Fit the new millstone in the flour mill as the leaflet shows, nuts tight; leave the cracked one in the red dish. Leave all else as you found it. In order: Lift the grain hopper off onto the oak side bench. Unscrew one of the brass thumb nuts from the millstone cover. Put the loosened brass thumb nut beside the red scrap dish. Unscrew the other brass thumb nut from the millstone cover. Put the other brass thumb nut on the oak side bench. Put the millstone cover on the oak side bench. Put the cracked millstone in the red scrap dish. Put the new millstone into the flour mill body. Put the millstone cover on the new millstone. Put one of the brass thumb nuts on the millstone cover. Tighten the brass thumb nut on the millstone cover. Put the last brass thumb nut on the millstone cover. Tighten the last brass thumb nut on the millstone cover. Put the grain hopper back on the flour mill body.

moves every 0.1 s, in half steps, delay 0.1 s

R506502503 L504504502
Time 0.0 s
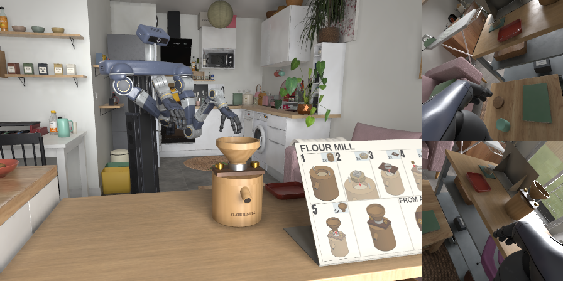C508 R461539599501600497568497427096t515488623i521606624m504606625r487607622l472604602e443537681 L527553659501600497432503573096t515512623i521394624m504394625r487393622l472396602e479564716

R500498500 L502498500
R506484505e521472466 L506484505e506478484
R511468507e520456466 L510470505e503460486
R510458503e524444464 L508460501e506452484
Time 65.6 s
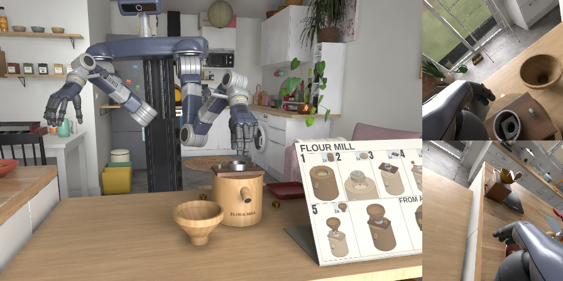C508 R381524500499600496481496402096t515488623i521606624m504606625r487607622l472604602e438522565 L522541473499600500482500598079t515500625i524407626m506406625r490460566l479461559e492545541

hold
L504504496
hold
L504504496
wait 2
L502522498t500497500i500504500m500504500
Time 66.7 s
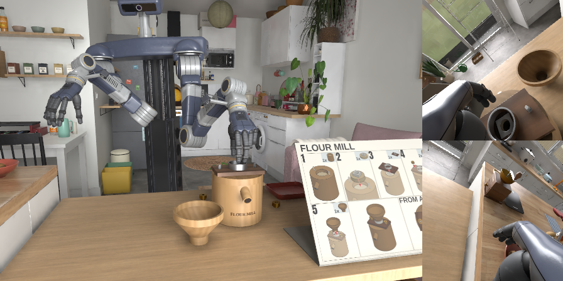C508 R381524500499600496481496402096t515488623i521606624m504606625r487607622l472604602e438522565 L522548473500600500482500598070t515496625i524411626m506411625r490460566l479461559e491547546

L504526498t500496500i500504500m500505500
L504516498t500496500i500505500m500505500
Lt500496500i500505500m500505500
Lt500496500i500505500m500505500
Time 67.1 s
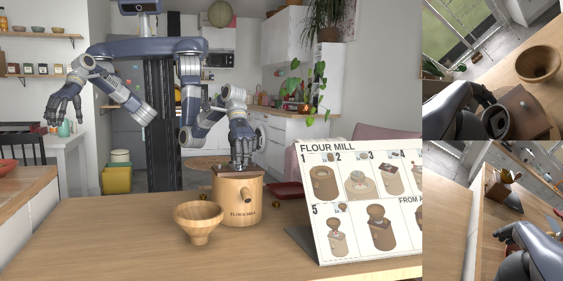C508 R381524500499600496481496402096t515488623i521606624m504606625r487607622l472604602e438522565 L522552473500600500482500598060t515492625i524417626m506417625r490460566l479461559e490547548

Lt500496500i500505500m500499500
Lt500501500i500500499m501500500
Lt500490499i500504499m500506499r500500498l500500499
Lt501478497i499510499m500511498r500500497l500500498
Lt502470495i499515499m500515497r500500497l501500497
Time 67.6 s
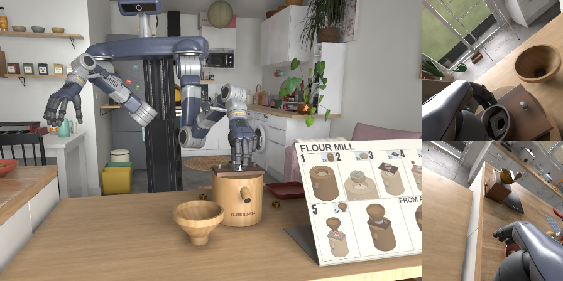C508 R381524500499600496481496402096t515488623i521606624m504606625r487607622l472604602e438522565 L522552473500600500482500598054t515488624i524420625m506419625r490460565l479461558e490547548

Lt502472495r500500497
L504502498t502470494i499516498m500516496r500500497l501499497
L504490498r500500497
L502476498r500500497l500500498
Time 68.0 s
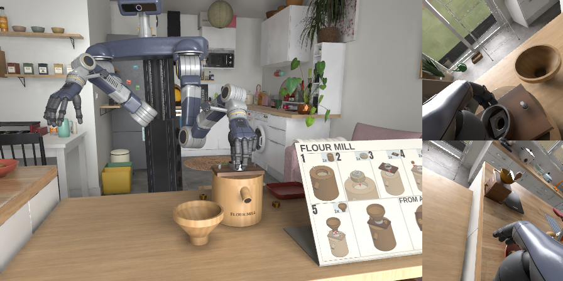C508 R381524500499600496481496402096t515488623i521606624m504606625r487607622l472604602e438522565 L522551473500600500482500598052t516488624i524420625m507420625r490460561l479460555e490547547

L502470498r500500497l500500498
L502466498
L494460497
L478458496r500499498l500499498
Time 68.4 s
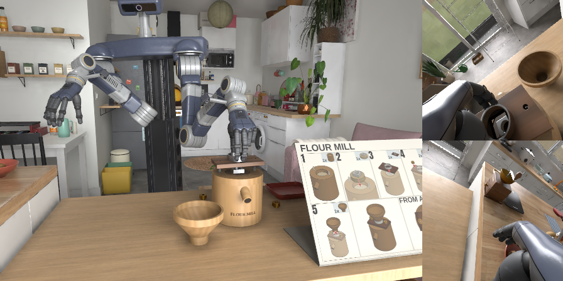C508 R381524500499600496481496402096t515488623i521606624m504606625r487607622l472604602e438522565 L521543473500600500482500598052t516488625i524420625m507420625r490460559l479460553e492545542

L447464491
L419474488
L405488488m499516496r500499499l500499499
L400502492
